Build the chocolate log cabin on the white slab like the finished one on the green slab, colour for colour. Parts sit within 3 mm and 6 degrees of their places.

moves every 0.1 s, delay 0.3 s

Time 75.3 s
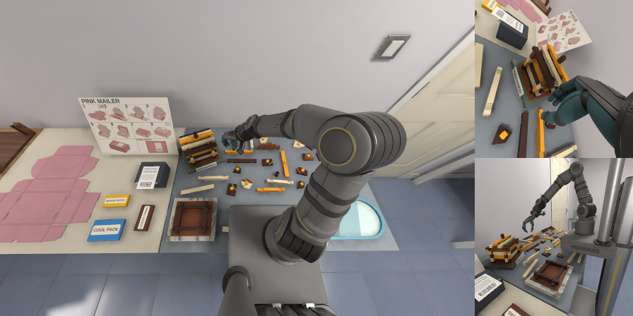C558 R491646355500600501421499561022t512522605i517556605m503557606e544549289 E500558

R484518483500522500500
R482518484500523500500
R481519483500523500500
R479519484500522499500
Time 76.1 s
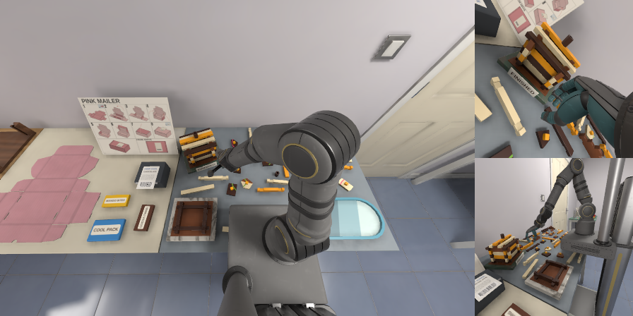C558 R480659342500600500466499594022t512522605i517556605m503557606e528550288 E500558

R485527493500511500500
R492525497500506500500
R497520499
R499512500
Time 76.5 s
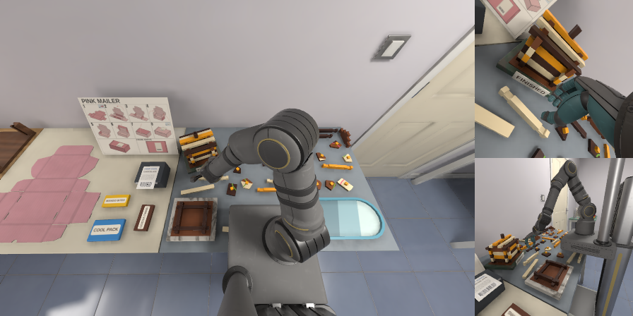C558 R472667338500600500491500600022t512522605i517556605m503557606e519556296 E500558

hold
hold
hold
hold
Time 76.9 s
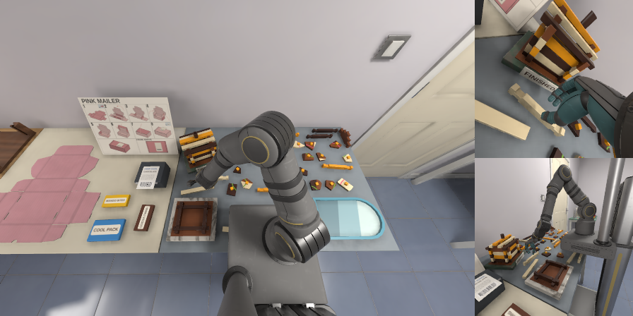C558 R469675337500600500497500600022t512522605i517556605m503557606e514561301 E500558

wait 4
R502499501
hold
hold
hold
R501505500e500505506
R501511499500501501500
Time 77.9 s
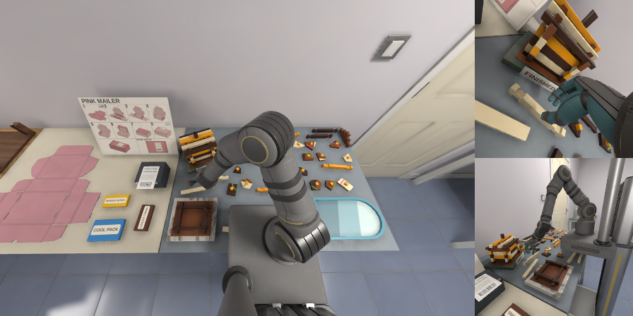C558 R469675337500600500496500600022t512522605i517556605m503557606e514561301 E500558

R501516499
R500517499t500504500i500498500m500496500
R500514500t500506500i500496500m500494500
R501509500t500506500i500496500m500494500
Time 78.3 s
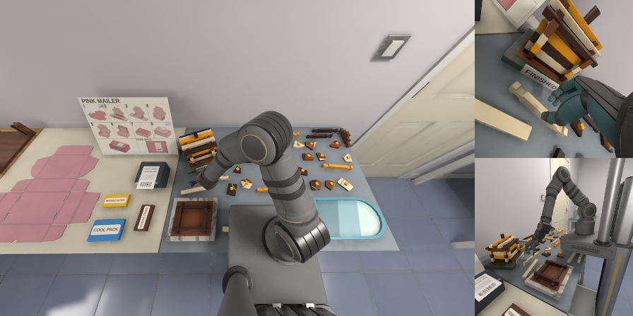C558 R470677337500600500497500600022t512522605i517556605m503557606e513563302 E500558

Rt500506500i500496500m500494500
Rt500506499i500496500m500494499
Rt500500499i500495500m501499499
Rt500504499i500499500m501497499
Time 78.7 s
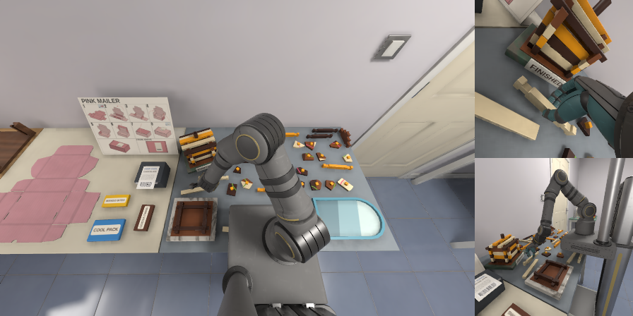C558 R469682337500600500497500600013t512527605i517553605m503552606e511566305 E500558

Rt501509498i500497499m501497499
Rt501512497i500497498m500496499
hold
R501499501i500495498m500495498
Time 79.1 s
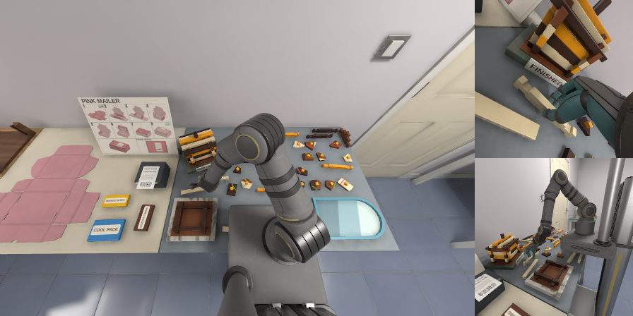C558 R469682337500600500497500600011t512527605i517551606m504550606e511566305 E500558

R501493501
R500484500
R498472494
R494463487
